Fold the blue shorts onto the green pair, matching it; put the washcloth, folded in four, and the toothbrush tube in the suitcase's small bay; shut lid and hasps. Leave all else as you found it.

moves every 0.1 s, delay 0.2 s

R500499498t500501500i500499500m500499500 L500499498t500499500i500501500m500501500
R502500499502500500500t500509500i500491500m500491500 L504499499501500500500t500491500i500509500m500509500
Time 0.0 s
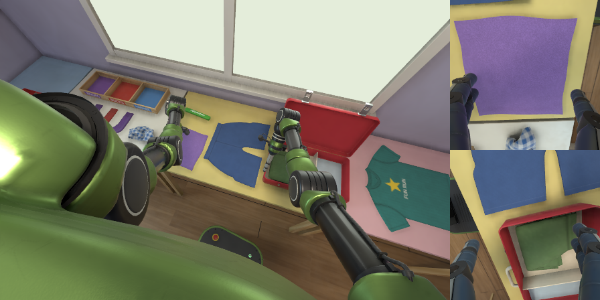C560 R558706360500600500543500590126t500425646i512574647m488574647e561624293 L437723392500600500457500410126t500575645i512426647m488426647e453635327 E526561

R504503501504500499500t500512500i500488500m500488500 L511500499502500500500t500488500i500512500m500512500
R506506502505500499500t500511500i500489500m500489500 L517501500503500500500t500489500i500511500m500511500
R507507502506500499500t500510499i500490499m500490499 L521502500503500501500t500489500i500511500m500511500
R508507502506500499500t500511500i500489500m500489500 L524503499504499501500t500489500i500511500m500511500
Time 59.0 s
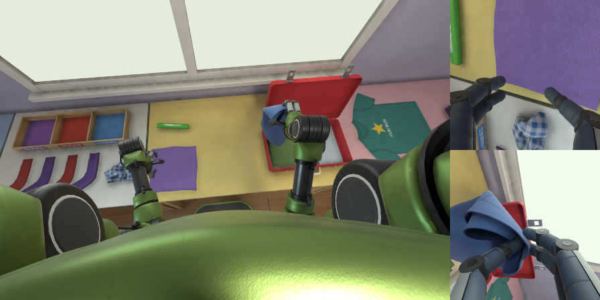C569 R558654351504541591502409541000t500489642i512505646m488504646e552655231 L410729318497594534509534406054t500536645i512465646m488465647e445658237 E494569

R520500506500497500500
R519500506499497500500
R517500505499497500500
R516499504
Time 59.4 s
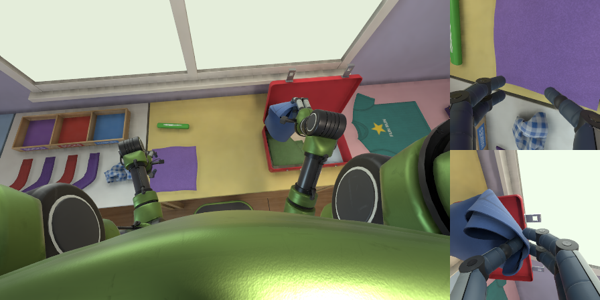C569 R566654354500541591500409541000t500489642i512505646m488504646e549656236 L410729318497594534509534406054t500536645i512465646m488465647e445658237 E494569

R515500503499498500500
R515500502499498500500m500484492
R514500502499497500500
R512500502
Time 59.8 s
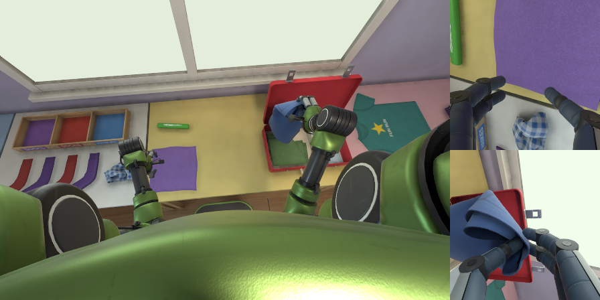C569 R572655356497543590499410543000t500489642i512505646m488504646e549657241 L410729318497594534509534406054t500536645i512465646m488465647e445658237 E494569

R511500502500498499500
R510500502500498499500
R510500501500498500500
R510500501500498500500
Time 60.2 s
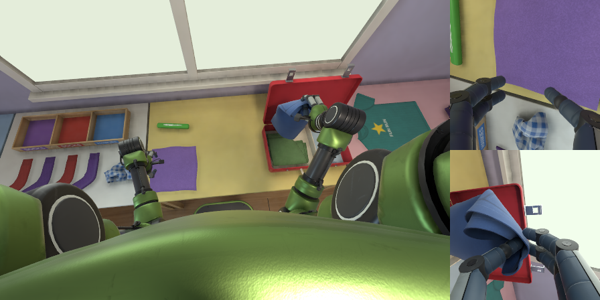C569 R576655357494543590497410543000t500489642i512505646m488504646e549658245 L410729318497594534509534406054t500536645i512465646m488465647e445658237 E494569

R510500501
R509500501499498500500
hold
hold
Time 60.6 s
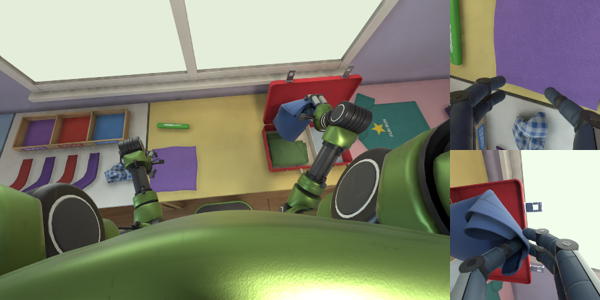C569 R579655358492543590496410543000t500489642i512505646m488504646e550658248 L410729318497594534509534407054t500536645i512465646m488465647e445658237 E494569

hold
hold
hold
hold
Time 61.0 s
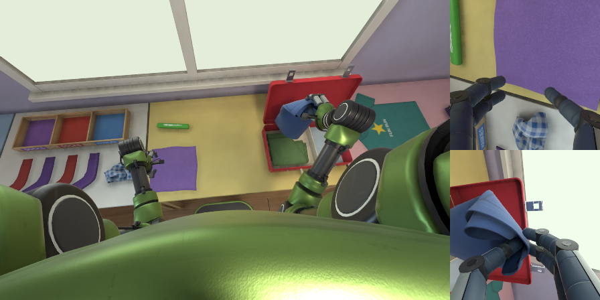C569 R580655358491544589496410544000t500489642i512505646m488504646e551658249 L410729318497594534509534406054t500536645i512465646m488465647e445658237 E494569

hold
hold
hold
hold
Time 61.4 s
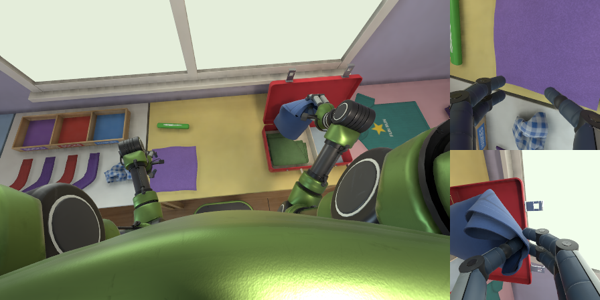C569 R580655358491544589496410544000t500489642i512505646m488504646e551658250 L410729318497594534509534406054t500536645i512465646m488465647e445658237 E494569

hold
hold
hold
hold
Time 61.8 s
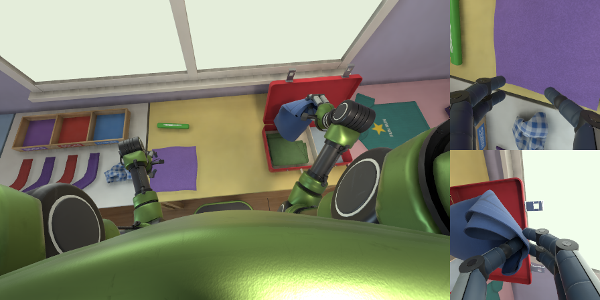C569 R580655358491544589496410544000t500489642i512505646m488504646e551658250 L410729318497594534509534406054t500536645i512465646m488465647e445658237 E494569

hold
hold
hold
hold
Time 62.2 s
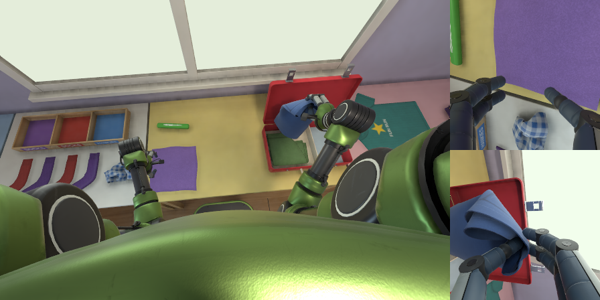C569 R580655358491544589496410544000t500489642i512505646m488504646e551658250 L410729318497594534509534406054t500536645i512465646m488465647e445658237 E494569

hold
hold
hold
hold
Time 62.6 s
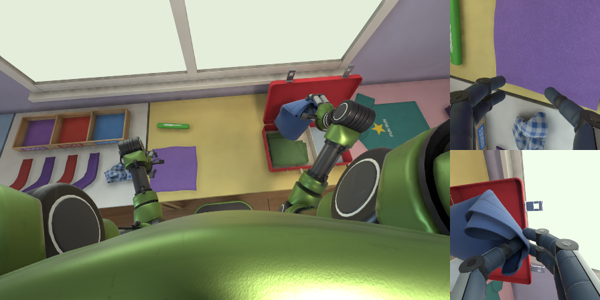C569 R580655358491544589496410544000t500489642i512505646m488504646e551658250 L410729318497594534509534406054t500536645i512465646m488465647e445658237 E494569

hold
hold
hold
hold
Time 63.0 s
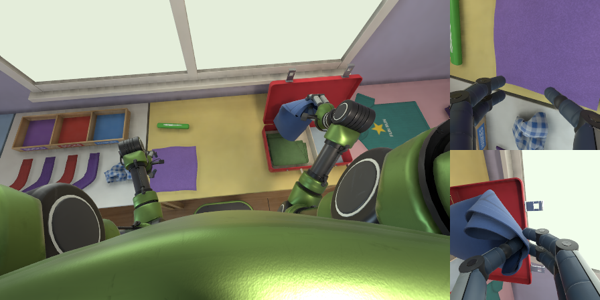C569 R580655358491544589496410544000t500489642i512505646m488504646e551658250 L410729318497594534509534406054t500536645i512465646m488465647e445658237 E494569

hold
hold
hold
hold
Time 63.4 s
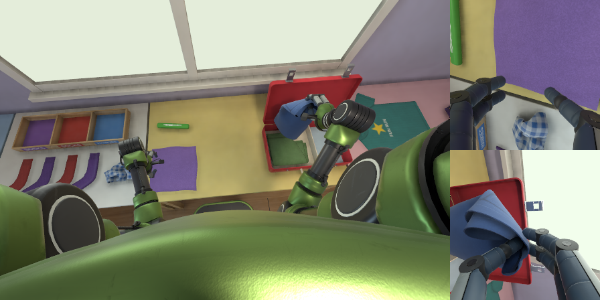C569 R580655358491544589496410544000t500489642i512505646m488504646e551658250 L410729318497594534509534406054t500536645i512465646m488465647e445658237 E494569

hold
hold
hold
hold
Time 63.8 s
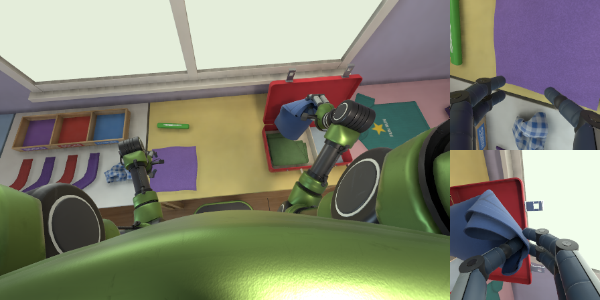C569 R580655358491544589496410544000t500489642i512505646m488504646e551658250 L410729318497594534509534406054t500536645i512465646m488465647e445658237 E494569

hold
hold
hold
hold
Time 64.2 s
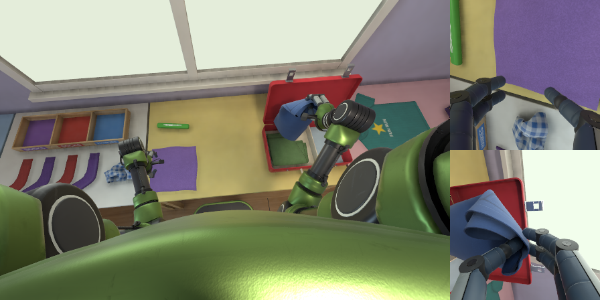C569 R580655358491544589496410544000t500489642i512505646m488504646e551658250 L410729318497594534509534406054t500536645i512465646m488465647e445658237 E494569

hold
hold
hold
hold
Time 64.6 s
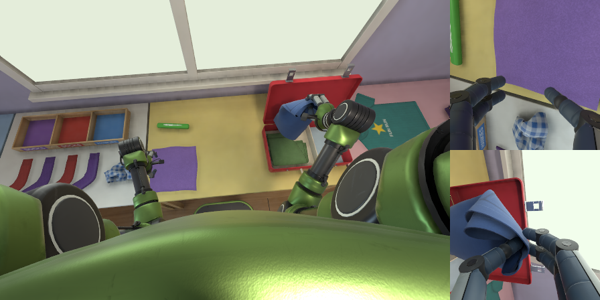C569 R580655358491544589496410544000t500489642i512505646m488504646e551658250 L410729318497594534509534406054t500536645i512465646m488465647e445658237 E494569

hold
hold
hold
hold
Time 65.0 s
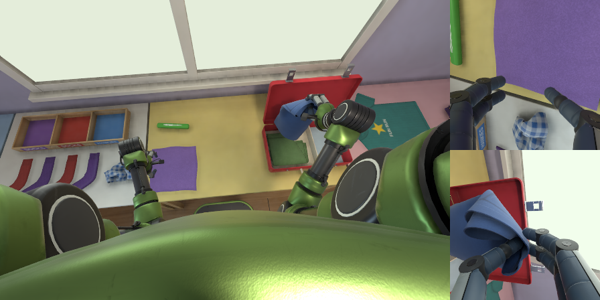C569 R580655358491544589496410544000t500489642i512505646m488504646e551658250 L410729318497594534509534406054t500536645i512465646m488465647e445658237 E494569

R501499497501499500500
R502500496501497500500
R502500495500496500500
R503500495500496500500
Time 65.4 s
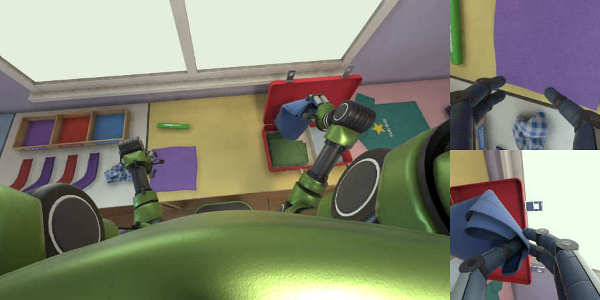C569 R581655358490544589495410544000t500489642i512505646m488504646e551658249 L410729318497594534509534406054t500536645i512465646m488465647e445658237 E494569

R502500495500496500500
R503500495500495500500
R503501494500495500500
R503501494500494500500
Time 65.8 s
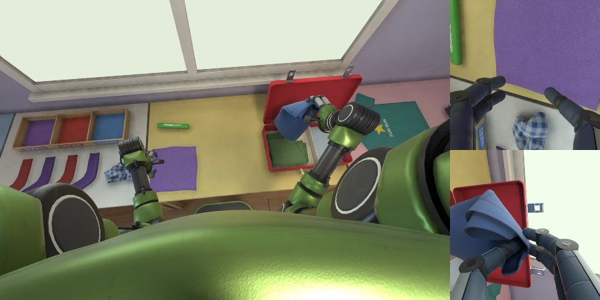C569 R581656357486544589493410543000t500489642i512505646m488504646e551658250 L410729318497594534509534406054t500536645i512465646m488465647e445658237 E494569

R503501493500493500500
R504502493500493500500
R504503493500492500500
R503504493501491500500
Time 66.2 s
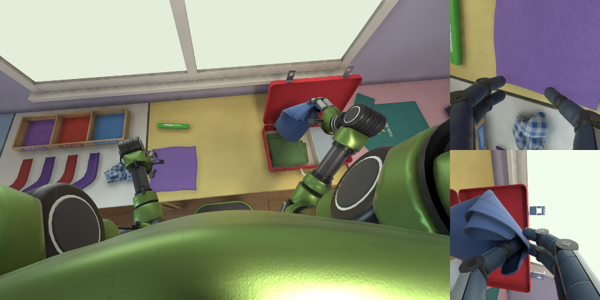C569 R582656355479544587490410543000t500489642i512505646m488504646e551658250 L410729318497594534509534406054t500536645i512465646m488465647e445658237 E494569

R503504494500490499500
R503505495500490499500
R503506497499491499500
R502507498499492500500
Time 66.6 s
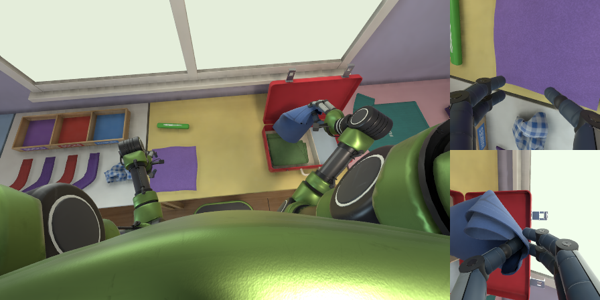C569 R583658353470544584485410541000t500489642i512505646m488503646e551658252 L410729318497594534509534406054t500536645i512465646m488465647e445658237 E494569

R502509499498494499500
R501513499497494499500
R501515499497495498500
R501516499497495498500
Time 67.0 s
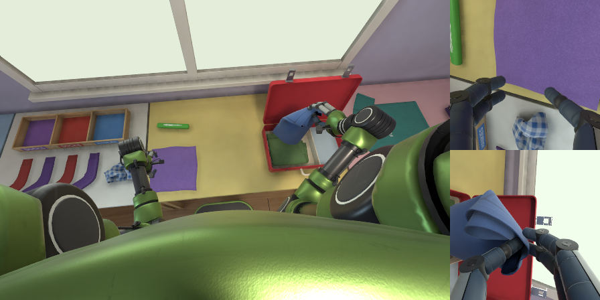C569 R584661352462546580480411541000t500489642i512505646m488504646e553658254 L410729318497594534509534406054t500536645i512465646m488465647e445658237 E494569

R501514499497495498500
R501512500496495498500
R500509502
R499506505498499499500
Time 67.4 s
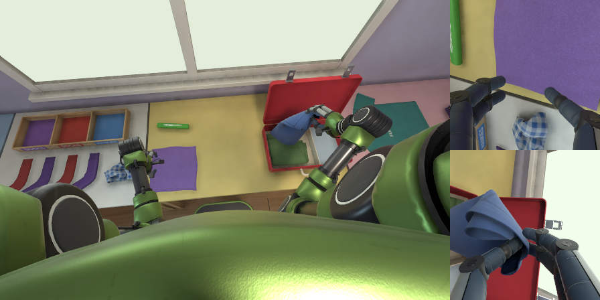C569 R584667352458549576476413543000t500489642i512505646m488503646e554658255 L410729318497594534509534407054t500536645i512465646m488465647e445658237 E494569

R499504510498500499500
R498503514
R498502516499500499500i500483491
R498502517499501499500
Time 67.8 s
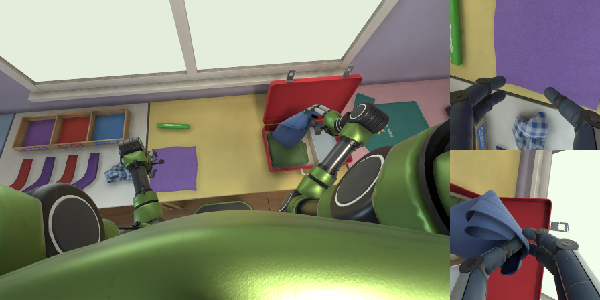C569 R584670355457553573474415546000t500489642i512505646m488503646e556658257 L410729318497594534509534407054t500536645i512465646m488465647e445658237 E494569

R498501516
R498500515499501499500
R498499513499502499500
R498498512
